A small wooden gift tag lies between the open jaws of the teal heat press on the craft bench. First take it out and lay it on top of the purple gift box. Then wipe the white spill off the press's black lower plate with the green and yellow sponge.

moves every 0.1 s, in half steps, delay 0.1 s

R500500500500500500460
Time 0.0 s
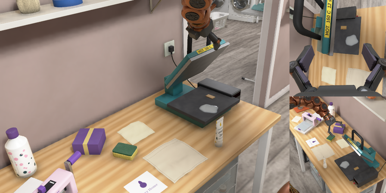C529 R547583498526573563570530435096e565511417

R506504500500498500460
R513514497501494498460
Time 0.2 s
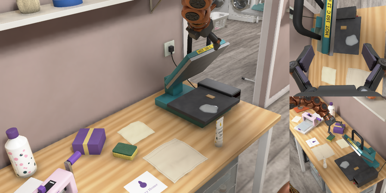C529 R547583498526573563570530436094e565511417

R523528498501486496460
R532542498503478495460
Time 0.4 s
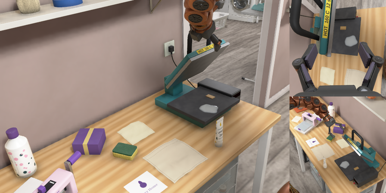C529 R549585498525573564572530438080e567511417

R539548502503472495466
R536552503502468494500
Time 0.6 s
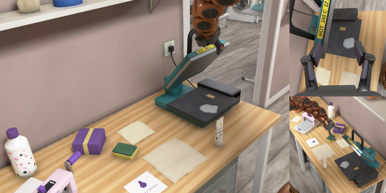C529 R553590498521571567579529445062e570512416

R530552510502466492500
R525550515504464493500
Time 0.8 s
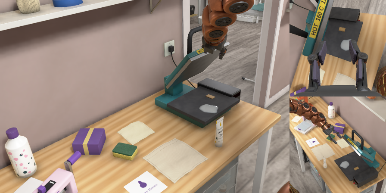C529 R557596498515570570585527456043e573513416

R521544516502466494500e503518503
R519536513502472494500e504518507
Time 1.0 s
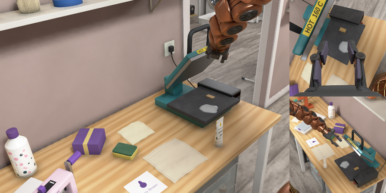C529 R559601500508568573591525467041e573515415

R515534512502476494500e505520512
R516536510500476494500e529518524
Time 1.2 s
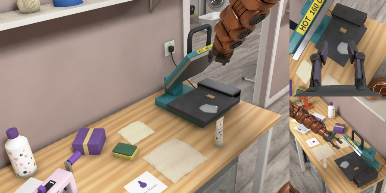C529 R561605502502567574595522476041e573517416

R513534514499474496500e564518541
R510530517503474497500e581522546
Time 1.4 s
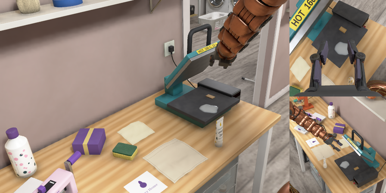C529 R563609503497568573597520485041e575520418

R509532521503470495500e591532549
R509536521504466493500e596542550
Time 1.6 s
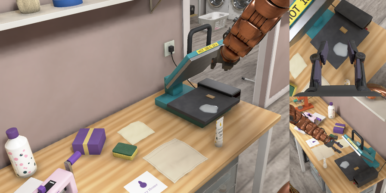C529 R564612505491567574598519495041e584522423

R512540524504466493500
R512542526504464493500
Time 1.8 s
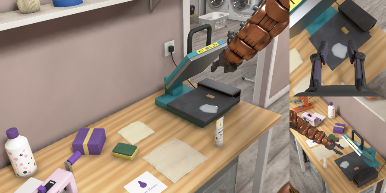C529 R565616507484567573598516508041e594526429

R514544526504464491500e591564540
R515542529506464491500e585568537
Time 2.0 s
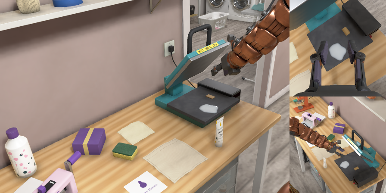C529 R566621510476567571597513521041e603532434

R513544528506464493500e581572532
R513552528504464493500
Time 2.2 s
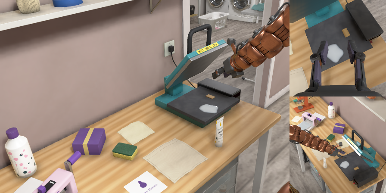C529 R568626513469566569594509533041e612539437

R515556531504464491500
R516558535504466491500
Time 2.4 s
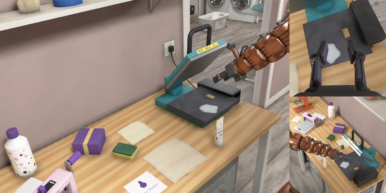C529 R569632516462566565589507545041e620547440

R512564542504468493500
R508568550503474495500
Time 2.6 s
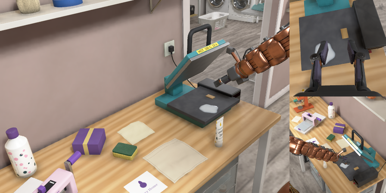C529 R571639520456567560583503556041e623554444

R500564556503482495500e455558544
R487560559e435548549
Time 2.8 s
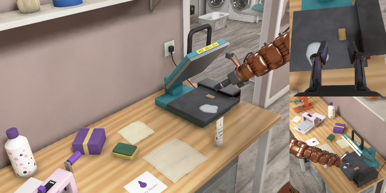C529 R572646526452567557577501563041e621562447

R477546550
R481528532
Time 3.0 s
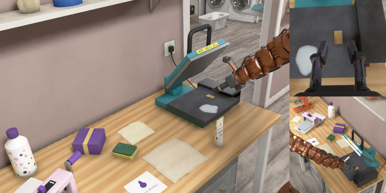C529 R570652532452567556576500565041e615567453

R489510518
hold
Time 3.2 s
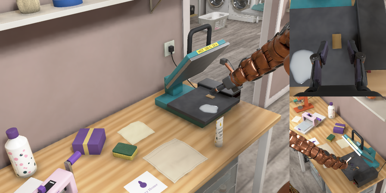C529 R569655535452567556576500565041e610571456

hold
R498500499
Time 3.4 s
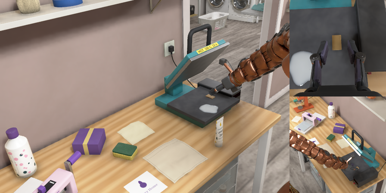C529 R568655535452567556576500565041e608572456

hold
hold
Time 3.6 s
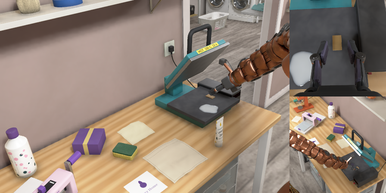C529 R568655535452567557576500565041e608572456

R495508505
R489516512e482512514
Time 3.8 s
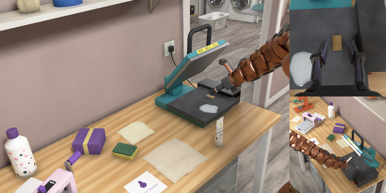C529 R568655535452567557576500565041e608572456

R486520515500498500500e478516519
R485520517e476518521
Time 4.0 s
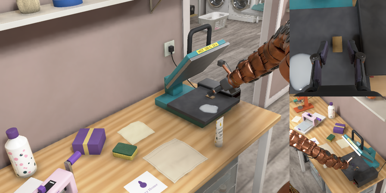C529 R567657537452567556576500565041e606574457

R488520515e479518517
R493518511e485516510
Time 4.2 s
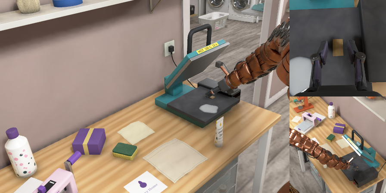C529 R565660538451567556575500566041e604575460

R497510505e493510504
R498506501
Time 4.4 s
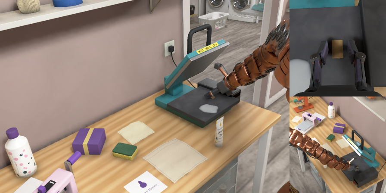C529 R564661539451567556575500566041e602577461

R498506501
hold
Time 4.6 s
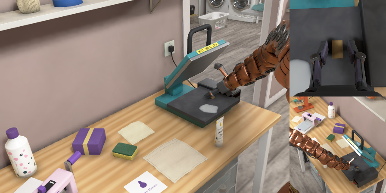C529 R564661539451567556576500566041e602578461

hold
R499504502500500500490
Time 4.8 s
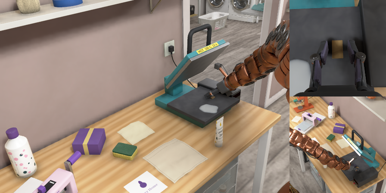C529 R564661539451567556576500566041e602578461

R499500502500500500490
R498500501500500500490
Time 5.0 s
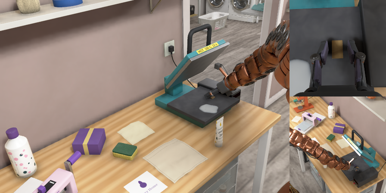C529 R564661539451567556576500565039e602578461

R498502499500500500464
hold
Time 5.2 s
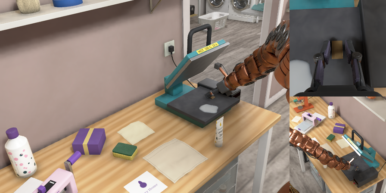C529 R564661540451567556576500566031e602578461

R500502500
hold
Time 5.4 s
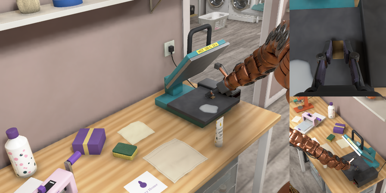C529 R564661539451566556576500566024e602578461

hold
hold
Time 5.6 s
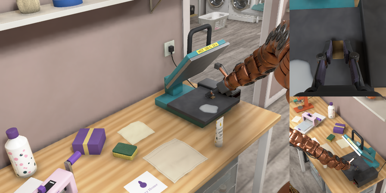C529 R564661539451566556576500566023e602578461

hold
hold
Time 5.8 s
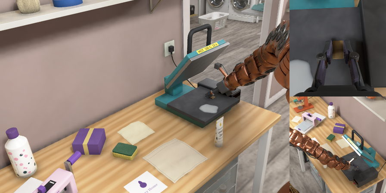C529 R564661539451566556576500566023e602578461

R500500500
R502494499
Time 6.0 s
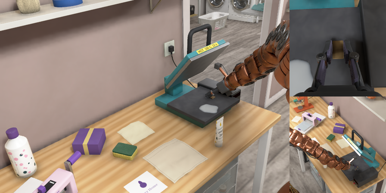C529 R564661539451566556576500566023e602578461

R506486493
R512474487
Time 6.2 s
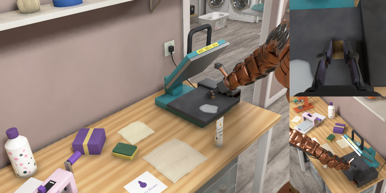C529 R564661539451567556576500565023e602577461

R518468480
R516476479
